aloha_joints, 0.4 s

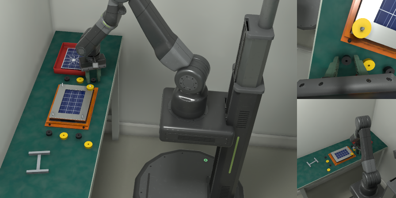R joints 15 49 96 0 36 -129, 489 -181 16, 0 0 -100, 91 40 0, 38. Torso joints 410. Base. Camera 167 1401 1376, 3 -74 -68, -100 -8 4
[0.259, 0.849, 1.669, 0.001, 0.620, -2.247, 0.34, 0.410, 0.000, 0.000, 0.000]

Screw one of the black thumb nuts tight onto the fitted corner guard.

[0.258, 0.849, 1.669, 0.001, 0.621, -2.247, 0.16, 0.410, 0.000, 0.000, 0.000]
